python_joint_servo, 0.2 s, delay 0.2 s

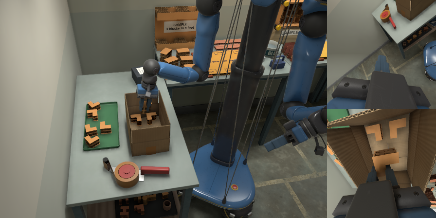R joints 31 -6 126 0 -109 112, 365 -389 178, 17 -10 -98, -59 79 -18, 23. L joints 19 12 122 54 -112 -93, 506 188 337, 36 -67 -65, -85 5 -52, 0. Torso joints 789. Base. Camera 1234 98 1048, -69 -30 -66, -43 90 3
right.servo_j([0.548, -0.107, 2.205, 0.005, -1.905, 1.949])
right.gripper.move(0.023)
left.servo_j([0.340, 0.217, 2.128, 0.945, -1.953, -1.623])
left.gripper.move(0.000)
torso.move(0.789)
base.move(0.000, 0.000, 0.000)

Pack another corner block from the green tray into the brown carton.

right.servo_j([0.510, -0.117, 1.951, 0.000, -1.828, 1.978])
right.gripper.move(0.020)
left.servo_j([0.343, 0.215, 2.129, 0.947, -1.955, -1.623])
